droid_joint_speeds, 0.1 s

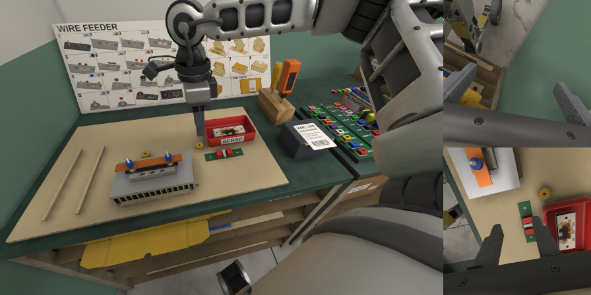R joints 117 40 -110 104 -70 83 -14, 430 -164 154, 0 0 -100, 95 -30 0, 42. L joints 132 -2 47 142 33 79 29, 20 375 246, 0 0 -100, 0 100 0, 110. Torso joints 283. Base. Head -30 45. Camera 110 -41 409, 61 -36 -70, -51 -86 0

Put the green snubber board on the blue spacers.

[-0.10, 0.56, -0.13, 0.19, -0.28, -0.02, -0.33, 0.62, 0.00, 0.01, 0.01, 0.00, 0.01, 0.00, 0.00, 0.00, 0.000, 0.000, 0.000, 0.00, 0.00, 0.00]
